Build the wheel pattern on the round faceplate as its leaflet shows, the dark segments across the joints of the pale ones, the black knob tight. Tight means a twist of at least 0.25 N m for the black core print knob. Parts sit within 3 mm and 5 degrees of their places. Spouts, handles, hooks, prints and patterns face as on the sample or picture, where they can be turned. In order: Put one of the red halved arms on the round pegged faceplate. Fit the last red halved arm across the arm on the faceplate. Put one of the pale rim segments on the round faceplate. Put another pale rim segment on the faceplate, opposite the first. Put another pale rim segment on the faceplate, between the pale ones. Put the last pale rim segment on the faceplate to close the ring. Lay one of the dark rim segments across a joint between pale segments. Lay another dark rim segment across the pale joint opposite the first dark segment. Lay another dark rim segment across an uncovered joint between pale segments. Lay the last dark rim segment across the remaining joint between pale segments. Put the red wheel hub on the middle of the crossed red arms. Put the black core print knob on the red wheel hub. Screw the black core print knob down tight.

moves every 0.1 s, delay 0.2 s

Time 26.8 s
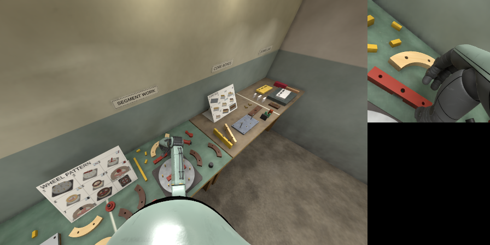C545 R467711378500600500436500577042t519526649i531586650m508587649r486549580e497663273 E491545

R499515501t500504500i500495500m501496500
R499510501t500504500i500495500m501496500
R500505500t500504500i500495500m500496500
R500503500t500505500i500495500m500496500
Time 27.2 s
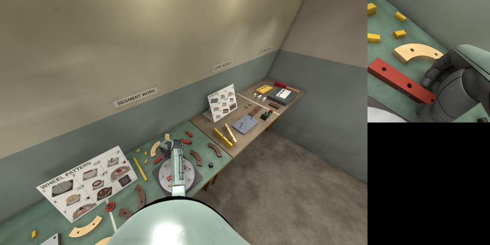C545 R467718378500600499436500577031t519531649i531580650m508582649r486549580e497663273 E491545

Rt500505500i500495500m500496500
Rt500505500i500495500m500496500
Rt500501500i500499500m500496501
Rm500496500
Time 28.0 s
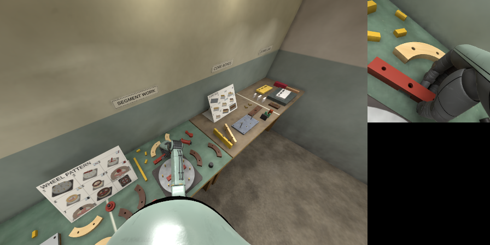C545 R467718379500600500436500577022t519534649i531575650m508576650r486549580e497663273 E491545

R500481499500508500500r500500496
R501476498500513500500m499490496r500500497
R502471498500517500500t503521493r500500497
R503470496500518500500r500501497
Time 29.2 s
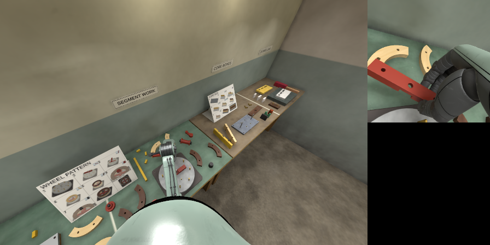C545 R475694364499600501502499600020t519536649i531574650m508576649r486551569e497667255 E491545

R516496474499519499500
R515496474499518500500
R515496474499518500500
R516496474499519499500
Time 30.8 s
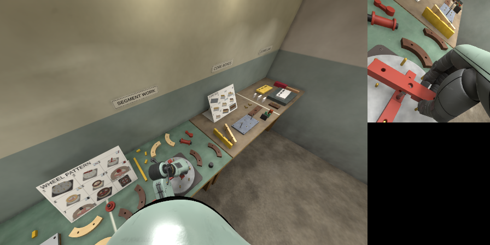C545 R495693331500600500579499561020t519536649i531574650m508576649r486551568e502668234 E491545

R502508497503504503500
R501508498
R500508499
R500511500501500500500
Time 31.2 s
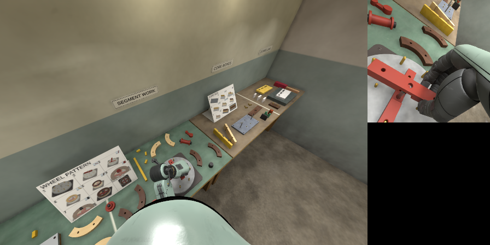C545 R495696330498600503581500558020t519536649i531574650m508576649r486551568e503668231 E491545

R500513501
R500513500499500500500
R500513500498500499500
R500512501498500498500
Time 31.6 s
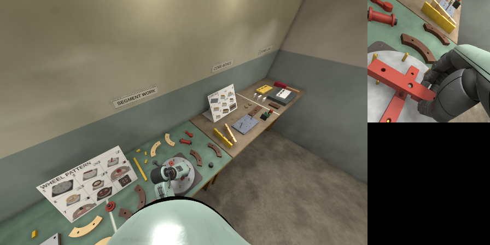C545 R495702330498600503582500558020t519536649i531574650m508576649r486551568e504668230 E491545

R499510501497500498500
R499509500498500498500
R500508500499500499500
R500508500499500499500
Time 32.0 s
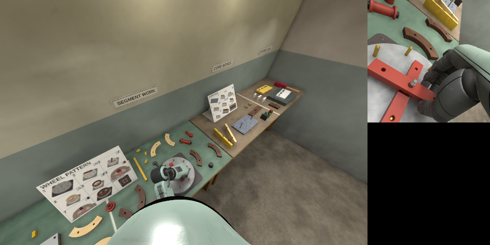C545 R495706330501600499582499558019t519536649i531574650m508576650r486551568e503668231 E491545

R500509500
R500511500
R500513499t504520494m499489495
R500515499t503522494m499491497
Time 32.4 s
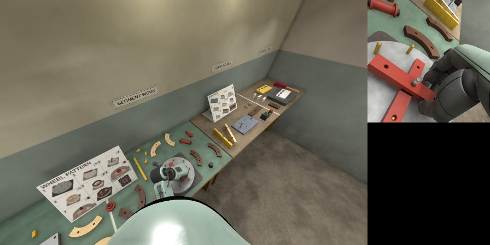C545 R495708331502600500582499558019t518536648i531574650m508576649r486551568e503668232 E491545

R500516499
R500513499
hold
hold
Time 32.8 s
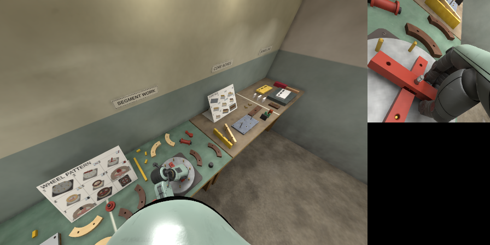C545 R495710331501600499582499558019t518537648i531574650m508576649r486551568e503668232 E491545

R500506499t502511498i499494499m500495499
R500502499t500500499i500499500m500499500
R500502500499500499500t500499500i500501500m500501500
hold
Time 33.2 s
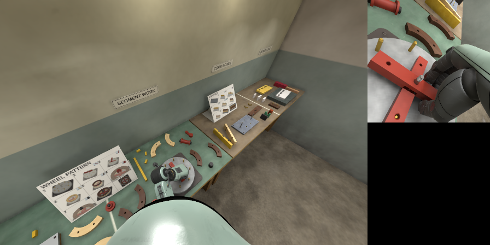C545 R495710331501600499582500558021t518536649i531575650m508576650r486551568e503668231 E491545

Rt501500500i500502500m500501500
Rt500499500m500501500
Rt500495500i500506500m500505500r500500501
Rt501490500i500511500m500510500r500498505
Rt502489500i500513500m500508500r500499506
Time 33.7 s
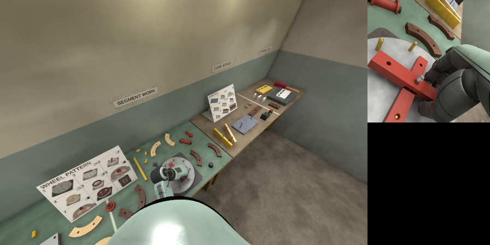C545 R495710331502600498582499558023t517535648i531576650m508578650r486551568e503668232 E491545

R500501499t503490501i500511500m500503500r500499506
R500497499r500499506
R501486499500500501500t502493500i500507499m500502500r500499506
R500477501501499502500t500497500i500503500m500505500r500499505
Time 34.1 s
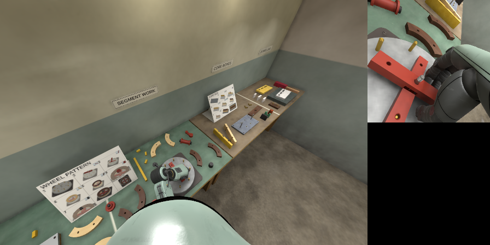C545 R495709330502600498582499558045t520523649i531590650m508586650r486550575e503668232 E491545

R497478505501496501500t499499500i500501500
R493485509501492501500i500498501
R488492513500487501500
R488497515500484500500t500501500
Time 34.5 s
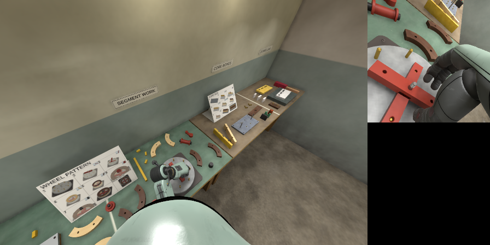C545 R494701332500600500579500561052t520520649i531592650m508590650r486549580e502668233 E491545

R491499512501482500500
R495500506500480500500
R498500501500474500500
R500500500501470501500
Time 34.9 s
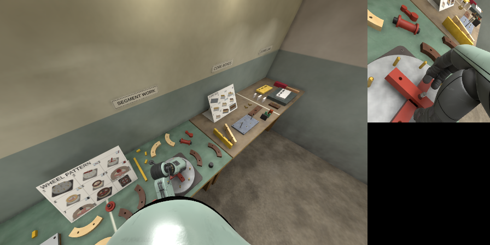C545 R490700337500600499557501582051t520521649i531591650m508591650r486549580e502668233 E491545

R501500500501470501500
R500499500501472500500
R500500500501473500500
R500501500500472500500
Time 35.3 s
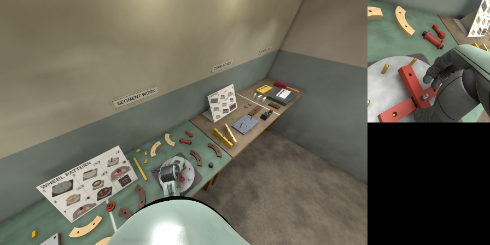C545 R489700338500600500515500599050t520521649i531591650m508591650r486549580e502667226 E491545

R501500499500472500500
R501500499500472501500
R500500500500470501500
R500500501500469500500
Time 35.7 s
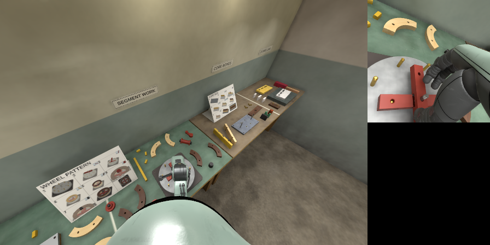C545 R489700337500600500478500597050t520521649i531591650m508591650r486549580e499668228 E491545

R500501501500473500500
R500504500499485500500
R500507499499495500500
R500512499
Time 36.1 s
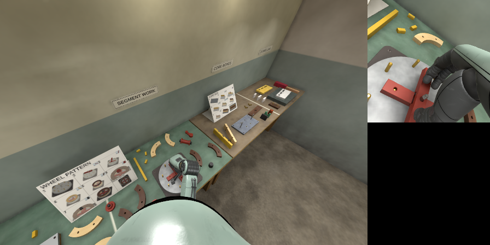C545 R489701337500600500439500579050t520521649i531591650m508591650r486549580e498668235 E491545

R500516499
R501519499
R501522500
R500517500t499501500
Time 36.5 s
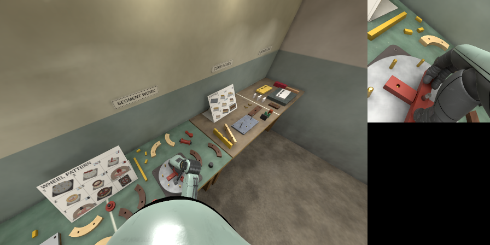C545 R489704338499600501438499579051t520521649i531590650m508590649r486549580e498668236 E491545

R500515499t499502500
Rm501501500
hold
Rt498503500
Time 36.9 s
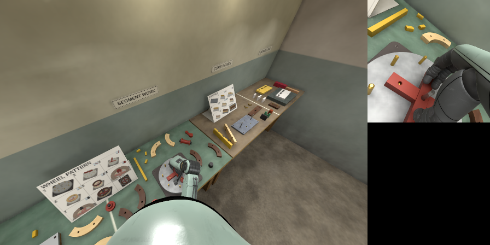C545 R489705339500600500439500579051t520520648i531590650m508591649r486549580e498668236 E491545

Rm500500501
R500512499t498500500i500504500m500504501
R500506499t498499500i500505500m500505501
R499497500i500506500
R495483505500498500500t498498501m500505501
R489474513501495500500t500498500i500501500m500502500
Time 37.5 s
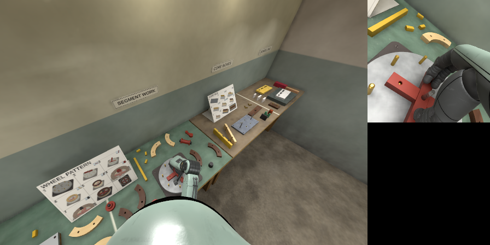C545 R489705338500600499439500579055t519520648i531594650m508594650r486549580e498668235 E491545

R479480525500492500500t501499500i500499500m500499499
R469491536500490500500i500498500
R465497542500490500500
R463498545501490501500t500512500m500499500
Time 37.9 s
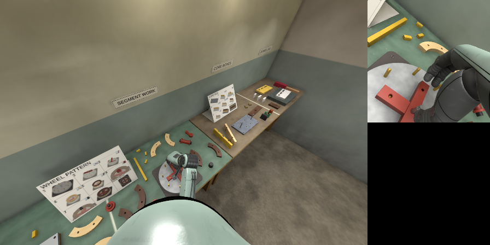C545 R482697346500600500431500573061t519515649i531595650m508595650r486549580e500668250 E491545

R463501544500490501500t500513499
R464501542500490500500t500503500
R465500541501490500500
R466499541501491501500
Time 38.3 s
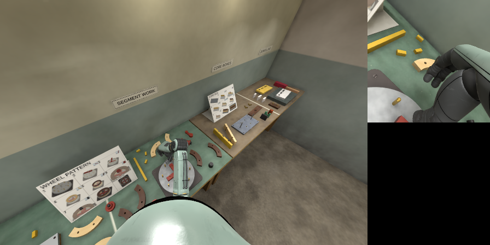C545 R465697367501600499420502559056t520519648i531594650m508594650r486549580e498664271 E491545

R466500541501491501500
R467503540501490501500
R472509534501491501500
R476514528502493501500
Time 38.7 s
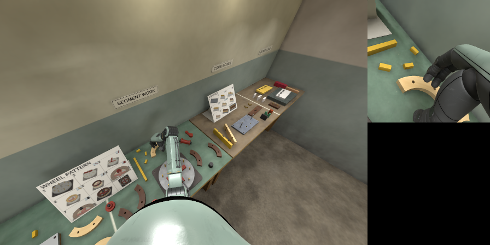C545 R451697383501600499412502548056t520519649i531594650m508594650r486549580e491654293 E491545

R484519519502494501500
R493522510501495501500
R498518503501497500500
R501509500501499500500
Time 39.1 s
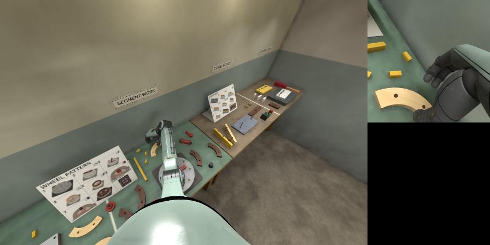C545 R442703394501600499407501538056t520519649i531594650m508594650r486549580e488646303 E491545

R501501500
hold
hold
R499506501t500503500i500496500m500497500
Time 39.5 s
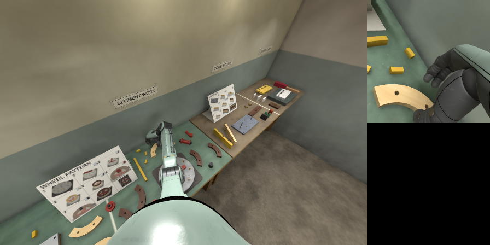C545 R442707394500600500407500536056t520519649i531594650m508594650r486549580e488646303 E491545

R498515502t500505500i500495500m500495500
R498520502i500495500
R498521501t500504500i500495500m500495500
R498518500t500504500i500495500m500496500
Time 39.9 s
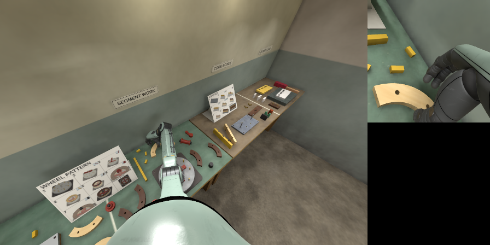C545 R442711395500600500407500536050t520522649i531590650m508591650r486549580e487645305 E491545

R499513500i500496500m500496500
R500507500t500504500i500496500m500496500
R500503500t500504500i500496500m500496500
Rt499504500i500496500m500496500
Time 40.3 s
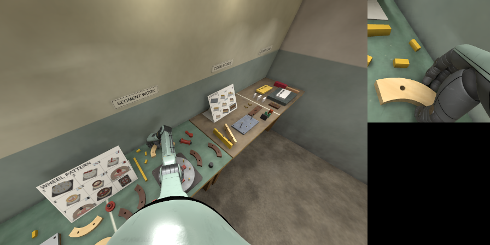C545 R441718395500600500407500536040t520526649i531585650m508586650r486549580e487644306 E491545

Rt499505500i500495500m500496500
R500500500t499500500i500501500m500495500
Rt501510498i500496499m500496499r500500499
Rt502526493i499489497m499490496r500500497
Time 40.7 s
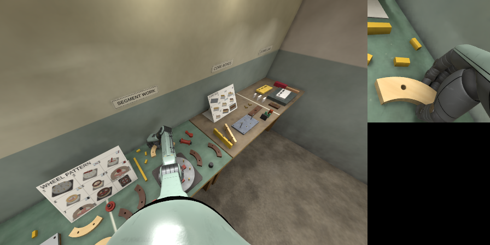C545 R441718395500600500407500536034t519529649i531581650m508581650r486549580e487644306 E491545

R500498500t504540485i498481494m499484492r500500496
R500493500t505541484i497480494m499481492
R500486500500502501500t505541483i497478493m499480491r500500497
R500480499500506501500r500500497
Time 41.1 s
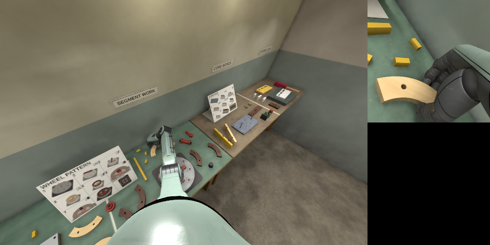C545 R441716395500600500407500537030t520532648i531581650m508581649r486549576e487644305 E491545

R502475499500510500500t504540484r500500497
R503469498500515500500r500501497
R506467495500518500500r500501497
R512469492500518500500
